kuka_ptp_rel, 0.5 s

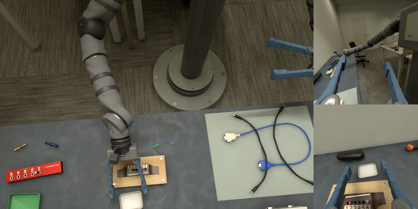R joints 46 42 -51 71 40 -33 -140, 801 -363 70, 87 8 -48, 8 -100 0, 98. L joints 26 28 -7 105 -94 107 -105, 442 103 295, -20 -98 -7, -93 21 -29, 124. Camera 815 -258 1001, -33 0 -95, 5 100 -1

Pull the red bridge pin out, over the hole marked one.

R: PTP_REL {A1 -1.13, A2 -6.15, A3 6.42, A4 6.43, A5 -1.84, A6 -30.63, A7 25.11}
R: GRIP(17.8)
